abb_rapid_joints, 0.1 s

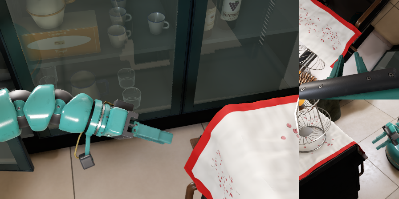R joints -27 5 -24 24 -98 -20 -6, 643 49 701, 86 -33 -38, -11 61 -78, 30. Torso joints 491. Camera 488 -345 1259, 21 65 -73, 95 -31 0
MoveAbsJ [-26.9,4.7,-23.8,23.6,-97.9,-19.5,-5.9], vmax, fine, tool0;
g_MoveTo 30.0;
Set_torso [490.7];

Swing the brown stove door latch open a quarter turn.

MoveAbsJ [-27.7,3.4,-21.5,23.5,-99.2,-17.1,-6.8], vmax, fine, tool0;
